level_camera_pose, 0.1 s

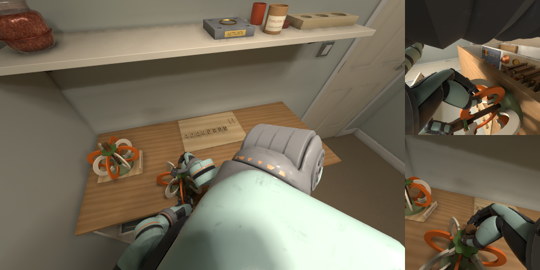R -91 556 310, -51 86 2, 4 0 100, 24, tips 12 21 105, 18 56 105, 3 57 105. L -75 631 199, -15 68 72, -98 -2 -18, 1, tips 13 -30 104, 18 -44 105, 3 -43 105. Base. Head -57 49. Camera 746, 0 76 65, 100 0 0
R477639327449586502504500600024t500500500i500500500m500500500 L481658300485568572402498482001t500500500i500500500m500500500 B500500500 E500500

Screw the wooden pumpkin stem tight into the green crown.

R478639328446584493487500599038t501493499i500508500m500507500 L481658300485568572402498482000t502484494i500505498m501508496
